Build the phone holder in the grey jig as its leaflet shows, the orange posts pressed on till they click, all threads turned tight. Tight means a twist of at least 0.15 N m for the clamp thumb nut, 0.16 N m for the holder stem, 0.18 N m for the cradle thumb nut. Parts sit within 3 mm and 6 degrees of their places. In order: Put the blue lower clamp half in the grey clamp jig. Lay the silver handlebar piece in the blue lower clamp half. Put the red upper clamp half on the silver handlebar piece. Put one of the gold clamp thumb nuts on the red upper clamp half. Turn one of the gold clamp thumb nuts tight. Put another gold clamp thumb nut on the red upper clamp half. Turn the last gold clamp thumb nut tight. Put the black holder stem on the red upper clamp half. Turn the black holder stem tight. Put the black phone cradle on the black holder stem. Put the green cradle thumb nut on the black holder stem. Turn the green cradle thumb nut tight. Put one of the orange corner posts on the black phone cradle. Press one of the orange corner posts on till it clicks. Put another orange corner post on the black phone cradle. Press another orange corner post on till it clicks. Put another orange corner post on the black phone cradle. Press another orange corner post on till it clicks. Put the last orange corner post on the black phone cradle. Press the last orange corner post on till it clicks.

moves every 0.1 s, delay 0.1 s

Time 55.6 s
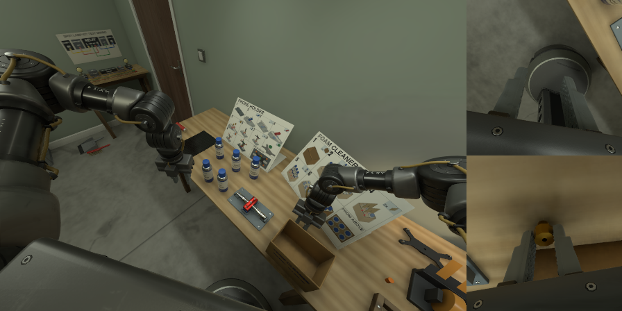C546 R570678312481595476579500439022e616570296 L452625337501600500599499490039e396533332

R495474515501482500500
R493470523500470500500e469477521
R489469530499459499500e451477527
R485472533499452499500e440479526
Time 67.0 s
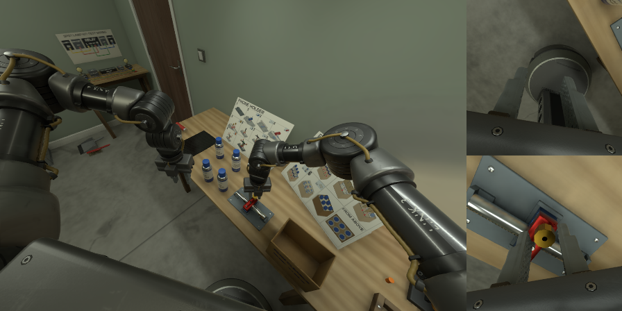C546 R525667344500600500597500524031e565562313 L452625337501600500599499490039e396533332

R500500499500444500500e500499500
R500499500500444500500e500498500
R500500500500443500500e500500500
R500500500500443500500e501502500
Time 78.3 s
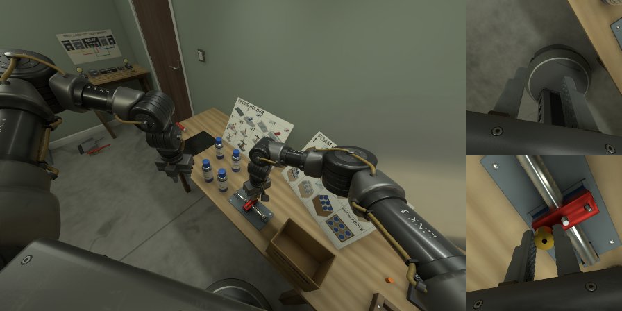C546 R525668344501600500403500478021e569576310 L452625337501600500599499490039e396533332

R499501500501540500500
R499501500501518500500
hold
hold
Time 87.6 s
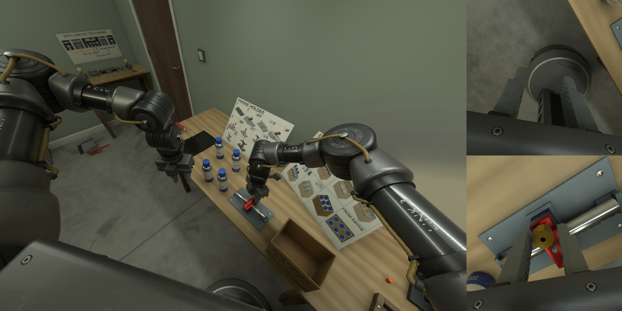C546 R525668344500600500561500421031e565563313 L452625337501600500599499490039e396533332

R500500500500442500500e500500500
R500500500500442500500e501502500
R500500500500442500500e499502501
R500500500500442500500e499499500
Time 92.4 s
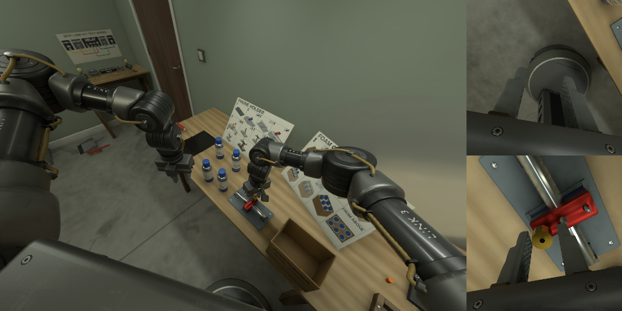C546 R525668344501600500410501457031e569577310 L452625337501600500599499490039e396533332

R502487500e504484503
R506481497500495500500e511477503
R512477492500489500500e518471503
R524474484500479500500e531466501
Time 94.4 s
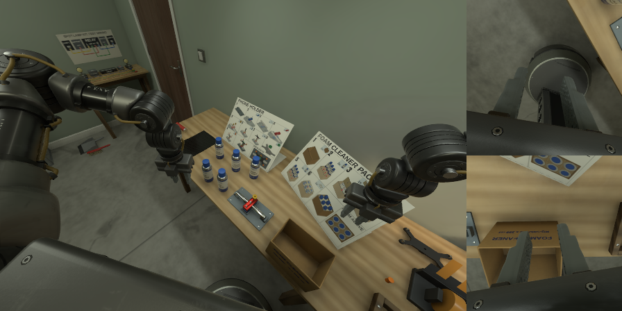C546 R593625301500600500583500444031e639531272 L452625337501600500599499490039e396533332

hold
R500500500500500500500
hold
hold
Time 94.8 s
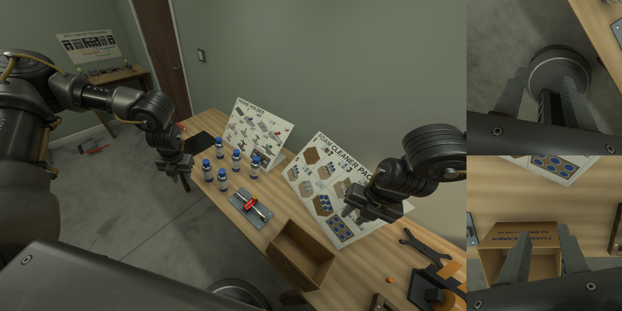C546 R593625301501600500583500444031e639531272 L452625337501600500599499490039e396533332

B499500496
B499500490
B498500483
B496500476
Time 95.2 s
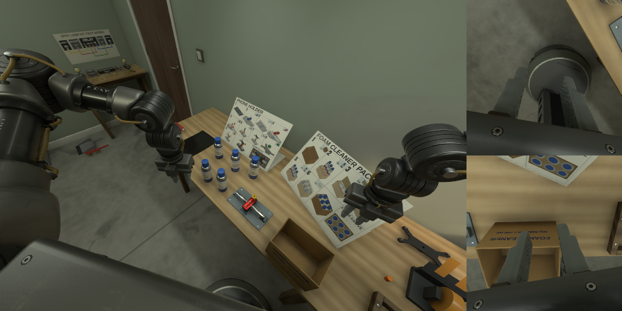C546 R593625301501600500583499444031e640531270 L452625337501600500599499490039e397533333

R501500499 B495500469
L501499499 B495500463
B494500458
R501500500 B492500451
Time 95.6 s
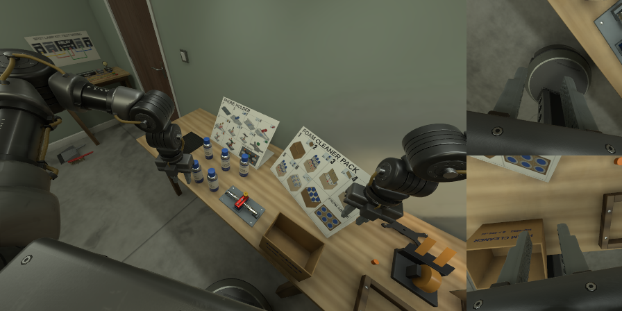C546 R593625301501600500583500444031e640531269 L452625337501600500599499490039e398533334

L501500500 B492500446
B491500440
B490501435
R500500499 B489501431
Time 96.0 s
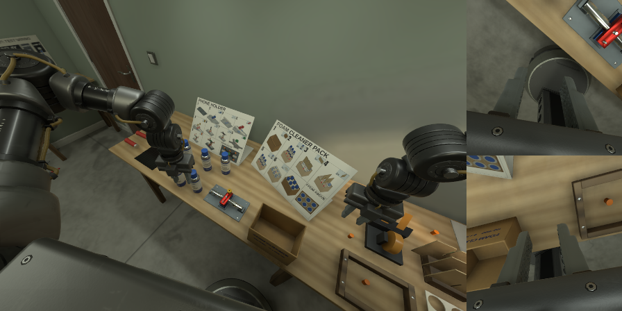C546 R593625301501600500583500444031e641531267 L453625337501600500599499490039e399533334

B489501427
B489501425
R500499499 L500500500 B488501421
B487501418
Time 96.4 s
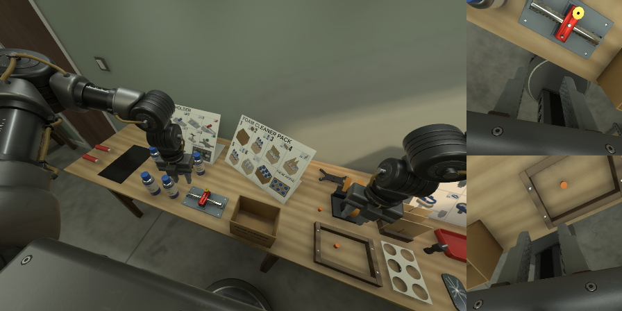C546 R593625301500600500583500444031e641531266 L453625337501600500599499490039e400533335

B487501418
R500500499 B488501416
B487501414
L500500500 B487501415
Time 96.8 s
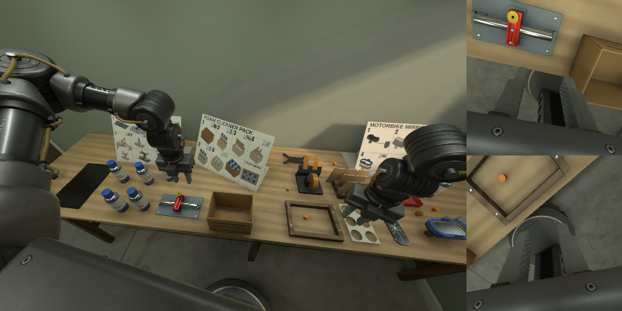C546 R593625301500600500583500444031e641531266 L453625337501600500599499490039e400533335

B487501417
B488501416
B488501418
B488501422
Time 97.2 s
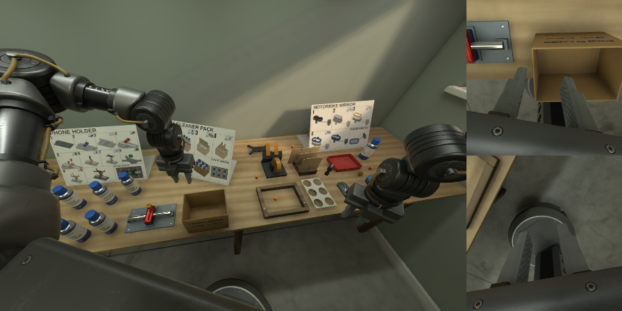C546 R593625301500600500583500444031e641531266 L453625337501600500599499490039e400533335

B488501424
B489501428
B490501432
B490501436
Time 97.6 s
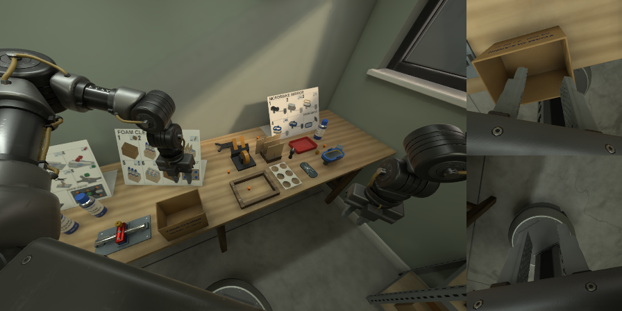C546 R593625301500600500583500444031e640531267 L453625337500600500599500490039e399533335

L499500500 B491501439
B492501446
B493501451
L499500500 B493501458
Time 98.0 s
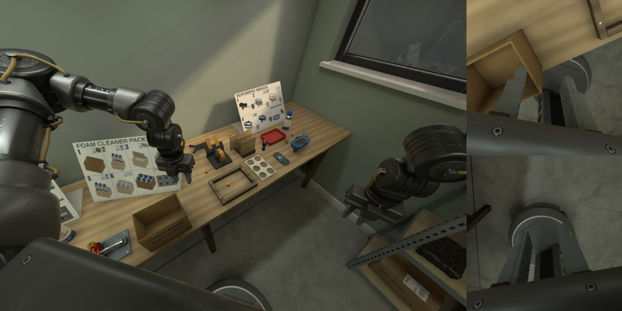C546 R593625301500600500583500444031e640531269 L453625337500600500599500490039e398533334

R499500501 B494501464
B495501469
B497501476
L499500500 B498501483
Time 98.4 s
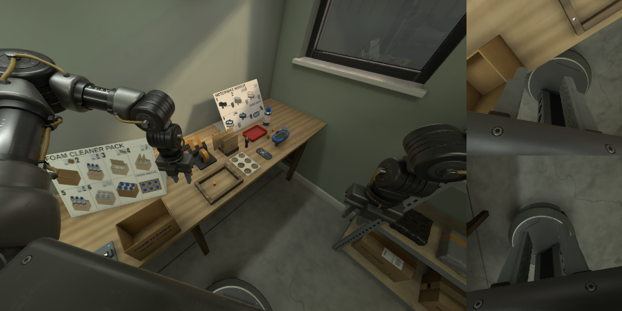C546 R593625301500600500583500444031e640531271 L453625337500600500599500490039e397533333

R499500501 B499501489
hold
L499500500
hold
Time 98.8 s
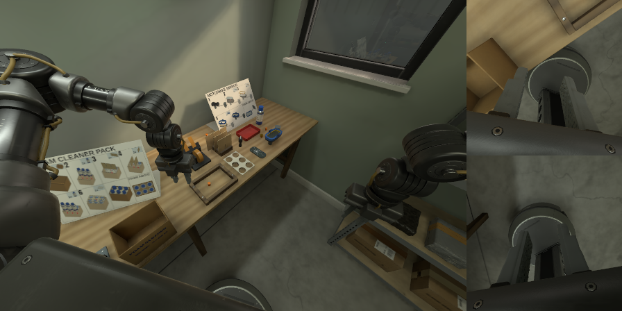C546 R593625301500600500583500444031e639531272 L452625337500600500599500490039e396533332

hold
B500500500
B500500506
B500500521
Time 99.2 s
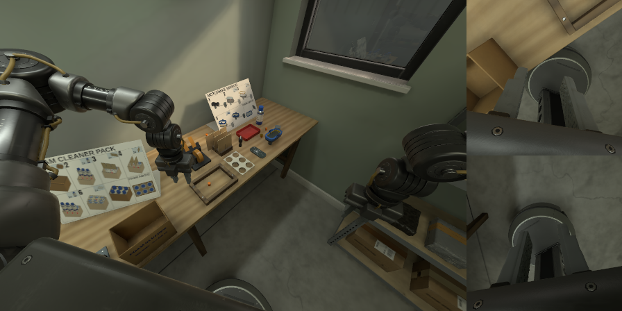C546 R593625301500600500583500444031e639531272 L452625337500600500599500490039e396533332

B500500537
R497499501 L497501500 B500500543
B500500538
B500500521
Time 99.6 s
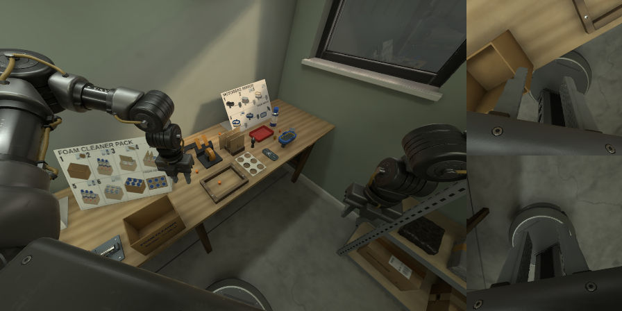C546 R593625301501600500583499444031e640531272 L452625336501600500599499490039e397533332

B503500505
R504501498 L504498499 B509500493
B519500486
B528499479
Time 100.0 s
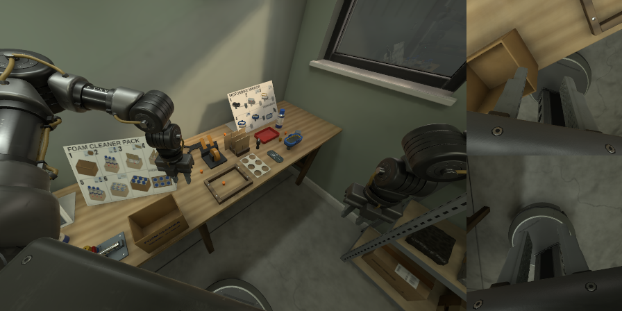C545 R593625302501600501583500444031e639531274 L452624337501600501599499490039e396533334

B537499473
R501501503 L501502503 B545498469
B552498466
R503501500 L503500501 B557498463
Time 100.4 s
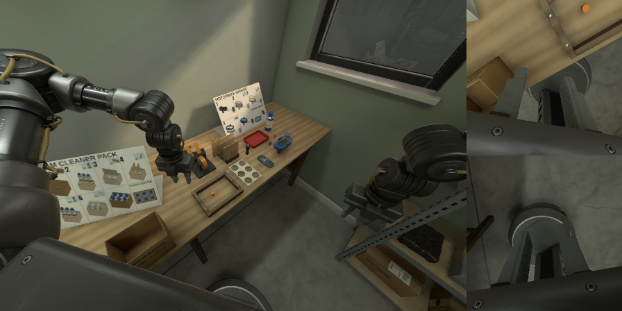C546 R593625301501600500583499444031e640531272 L453625337501600500599499490039e397533333

B562497461
B566497458
B569497458
B570497458
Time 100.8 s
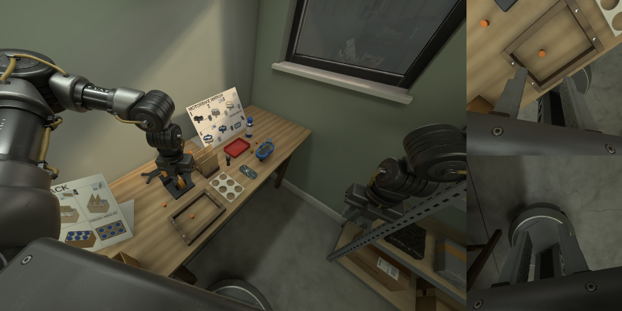C546 R593625301501600500583500444031e638531270 L453625337501600500599499490039e394533327

B569497457
B568497459
B567497460
B561497464
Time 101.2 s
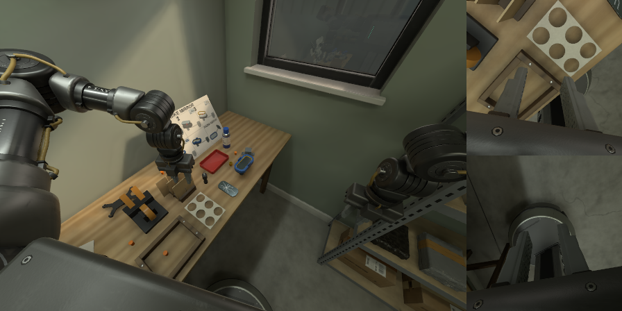C546 R593625301500600500583500444031e639531271 L453625337501600500599499490039e396533332

B557497467
B553498470
B544498476
B537499479
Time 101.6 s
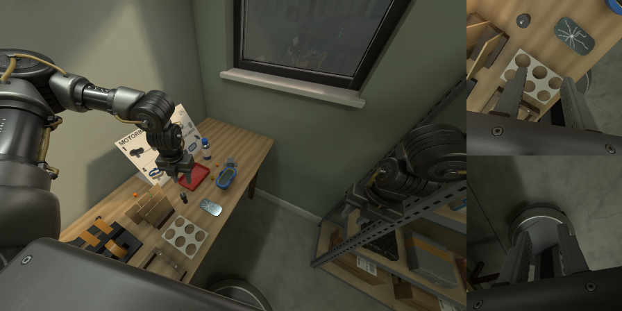C546 R593625301500600500583500444031e639531270 L452625336500600500599500490039e396533331

B529499484
R498499498 B520499489
L498499498 B510499494
hold
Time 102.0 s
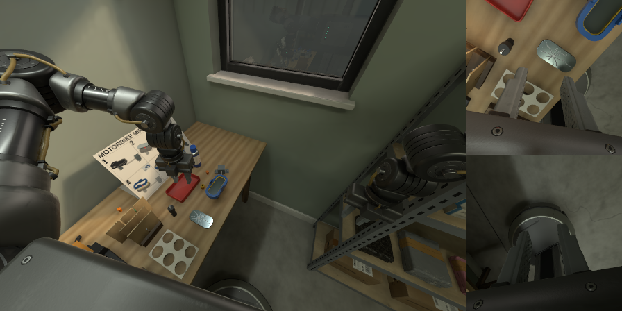C546 R592625301500600500583500444031e639531271 L452625336500600500599500490039e396533332

hold
hold
hold
hold
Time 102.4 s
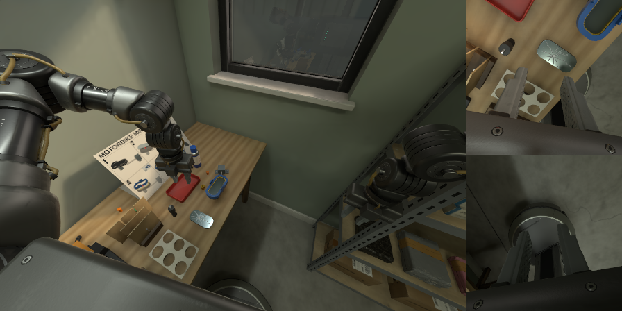C545 R593625301501600500583500444031e639531272 L452625337501600500599499490039e396533333

hold
hold
hold
L500507502500505500500 B500500500
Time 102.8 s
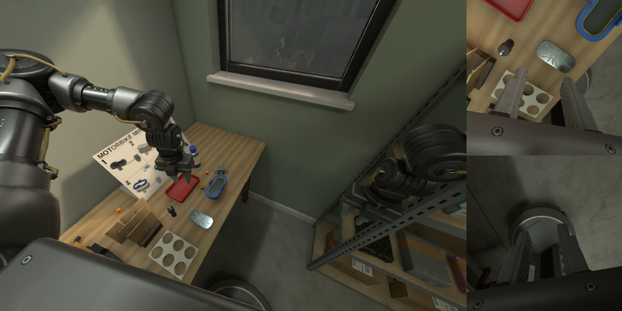C546 R593625301501600500583500444031e639531272 L452625337501600500599499490039e396533332

L502516506500512500500
L503525513500522500500
L504530519500531500500
L505535523500539500500
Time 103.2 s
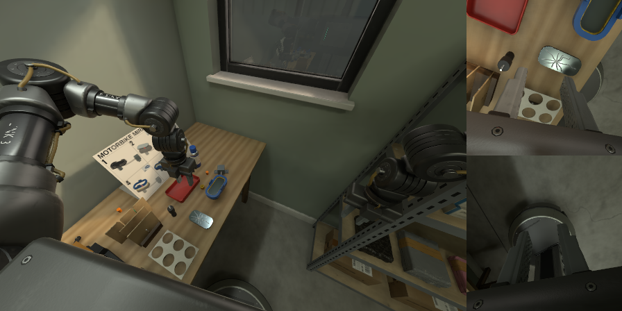C546 R593625301500600500583500444031e639531272 L454634342500600499592499460039e399540335

L506538525501545500500e517520510
L507540526501547500500e519520510
L507541527501548500500e522520510
L507540527501547499500e519522508
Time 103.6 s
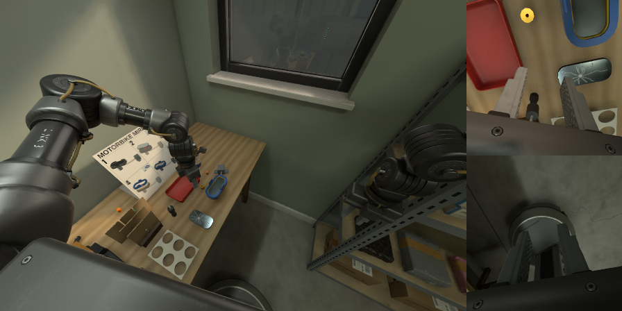C546 R593625301501600500583500444031e639531272 L456652353500600500545500411039e407549340

L506539527501547499500e518528507
L505537524500543500500e519528505
L505532520501537500500e515529503
L504525514501526500500
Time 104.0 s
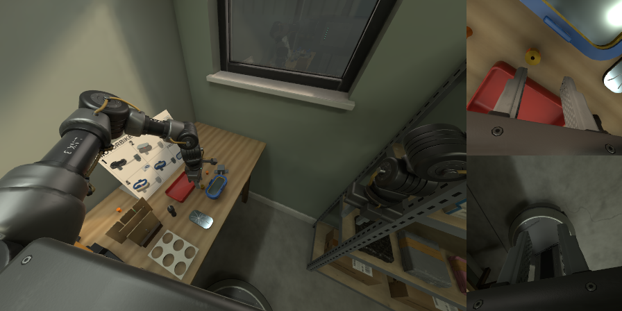C546 R593625301501600500583500444031e639531272 L459667363500600500484500401039e415560342

L502519509501516499500
L501510504501507499500
L500504501500502500500
hold
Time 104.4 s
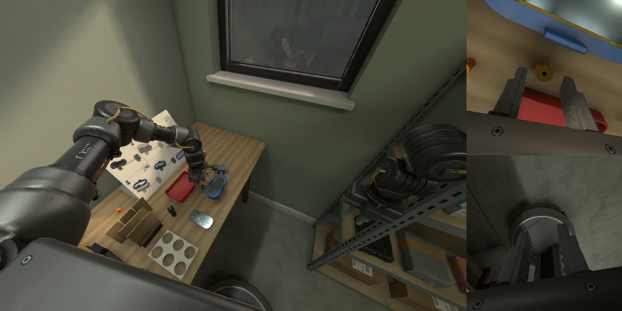C546 R593625301501600500583500444031e639531272 L459673366500600500469500405039e418564342

L500499500500500500500
L500500500500499500500
L500504499500491500500
L501509499500483500500
L501513499500487500500
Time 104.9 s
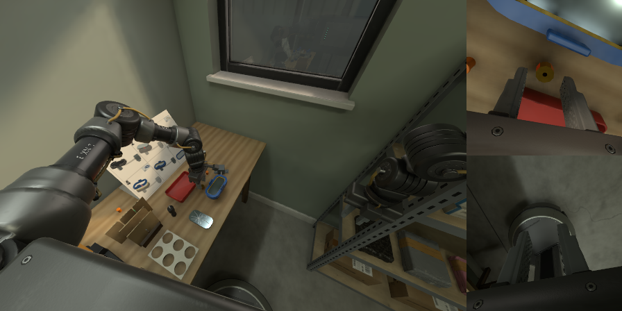C546 R593625301500600500583500444031e639531272 L459674365500600500478500403039e418566342

L500514499
L500509500
hold
hold
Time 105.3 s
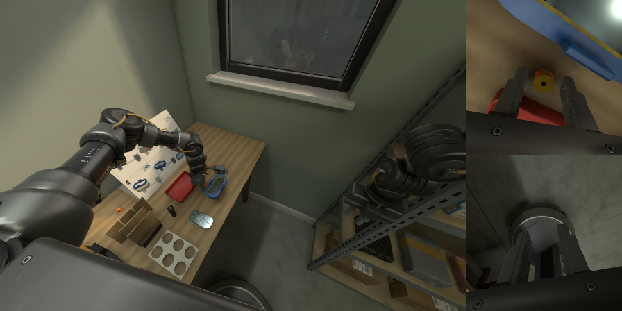C546 R593625301500600500583500444031e639531272 L460678365500600500485500401039e419569342

hold
L500500500501500500461
hold
hold
hold
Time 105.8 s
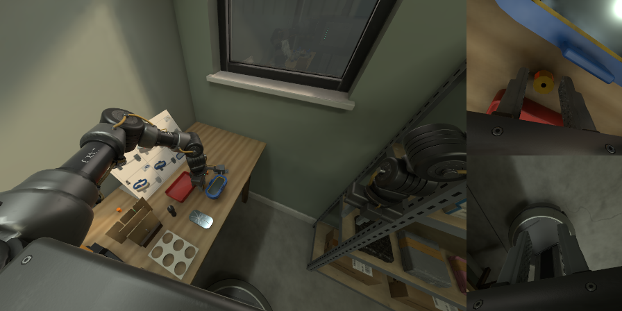C546 R593625301500600500583500444031e639531272 L460678365500600501485501401023e419569342

hold
hold
L500495500500497500500
L500487500500491500500
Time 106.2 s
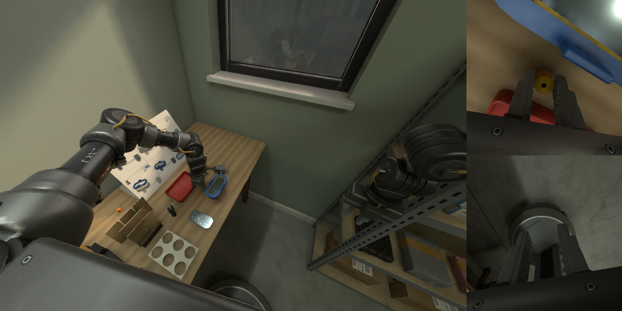C546 R593625301500600500583500444031e639531272 L460678365500600500487500401022e419569342

L500478500500481500500
L499471500499470500500
L500466500499459500500
L500462500500451500500
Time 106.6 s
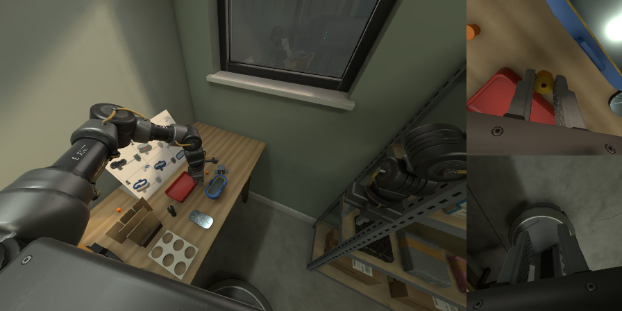C546 R593625301500600500583500444031e639531272 L460666366500600500529500404022e414564341

L500461499500447500500
L500460500500445500500
L500462500499449500500e495477500
Re500499500 L500464500499454500500e501465501
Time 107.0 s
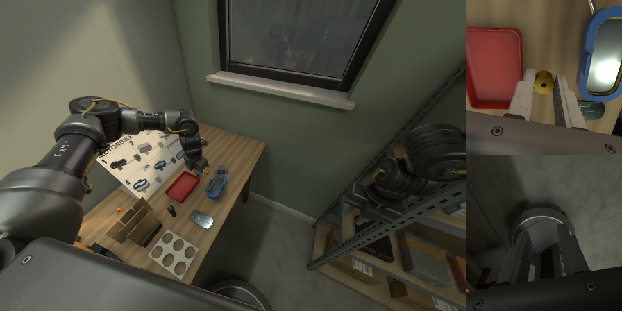C546 R593625301501600500583500444031e639531272 L460649365501600500588500453022e409556340

L500470499500464501500e500469500
L500475500500476501500e499477499
L500484500499487500500e499486499
hold
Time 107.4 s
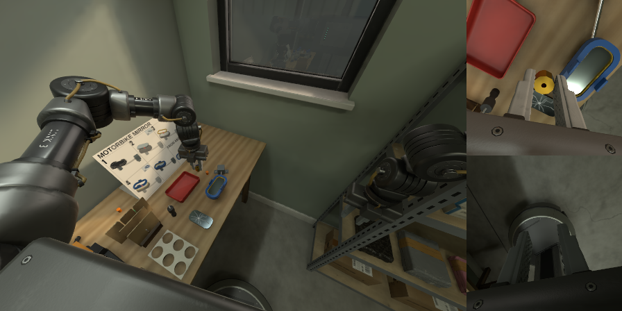C546 R592625301500600500583500444031e639531272 L460638366500600500600500491022e409546340

L500499500500499500500
hold
hold
B499500502
B496500507
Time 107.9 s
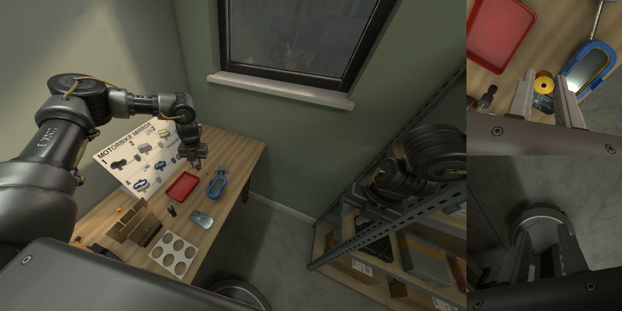C546 R593625301500600500583500444031e639531272 L460638365500600500600500492022e409546340

B491500516
B486500524
L497499498 B481499532
B477499540
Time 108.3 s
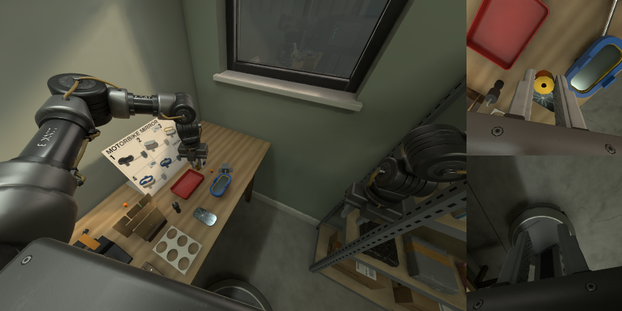C546 R592625301500600500583500444031e638531272 L460638365500600500600500492022e407546337

R498499499 B474499546
B470499552
R500500500 L500500499 B466498560
L499499498 B463498566
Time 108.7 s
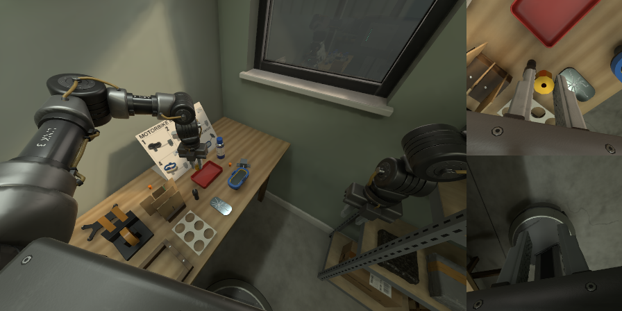C546 R592625301500600500583500444031e637531273 L459638365500600500600500492022e405546335

B460497569
R499499499 L499499499 B457497574
B456497578
B456497579
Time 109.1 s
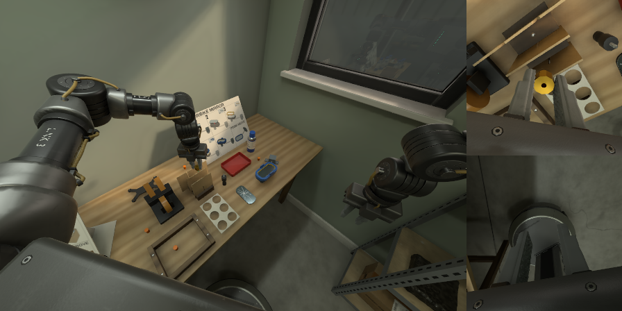C546 R592625301501600500583499444031e637531274 L459638365500600500600500492022e405546335

B453496583
L500499499 B454496581
B454496580
B454496579
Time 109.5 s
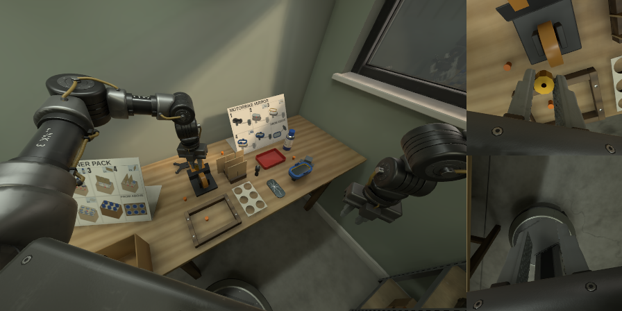C546 R592625301501600500583499444031e637531274 L459638365500600500600500492022e405546335

B455496579
B457497576
B460497570
B461497567
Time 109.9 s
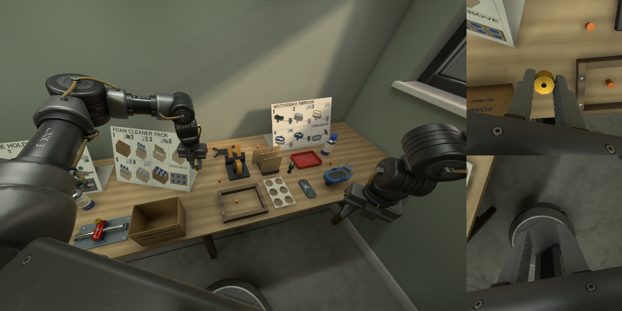C546 R592625302501600500583499444031e637531274 L459638365501600500600499492022e406546336

B464497564
B468498555
L501500500 B472498548
L503500501 B475498543
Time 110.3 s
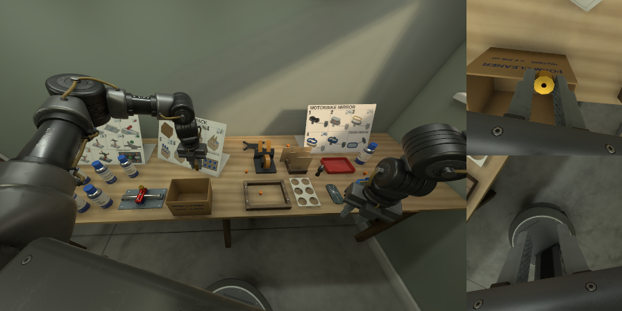C546 R592625302501600500583499444031e638531274 L459638365501600500600499492022e407546337

R502501500 B480499535
B484499526
B489499519
B494499513
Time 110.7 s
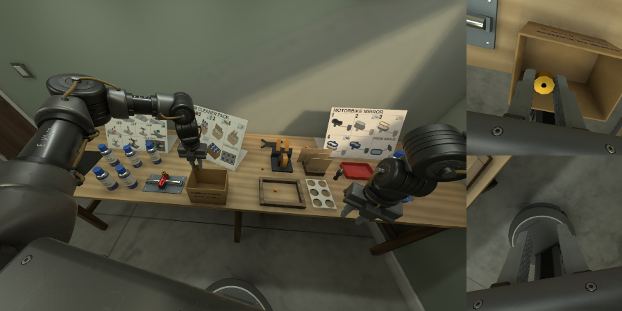C545 R593625301501600500583500444031e639531273 L459638365500600500600500492022e409546339

R502500500 L502500501
hold
hold
hold
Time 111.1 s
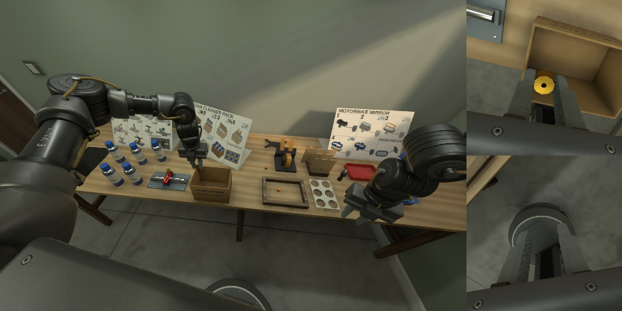C546 R593625301500600500583500444031e639531272 L460638365500600500600500492022e409546340

hold
hold
hold
hold
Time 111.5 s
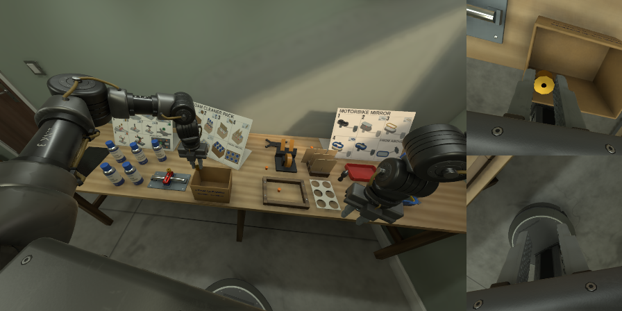C546 R593625301501600500583500444031e639531272 L460638365500600500600500492022e409546340

hold
hold
L494501500500494500500 B500500500
L486503501500487500500
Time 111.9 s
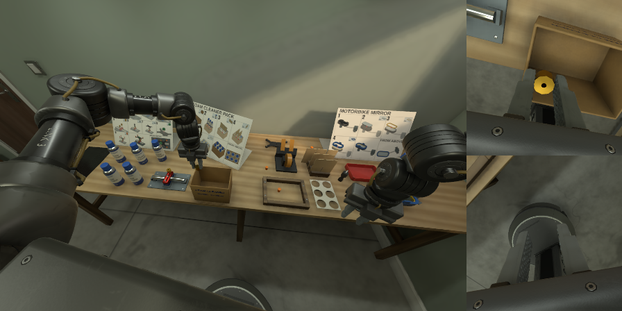C546 R593625301500600500583500444031e639531272 L459638365500600500600500493022e409546340

L473506503500475500500
L462509505500464500500
L452513505500454500500
L446516505500448500500
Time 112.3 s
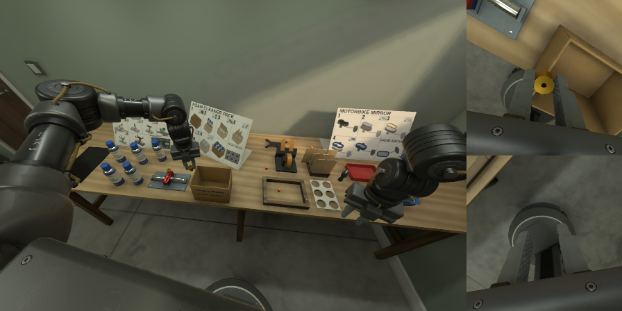C546 R593625301500600500583500444031e639531272 L446641367500600500593500536022e397551335

L444519506500447500500e466513483
L445521506500447501500
L450522506500451501500
L457522505500458500500
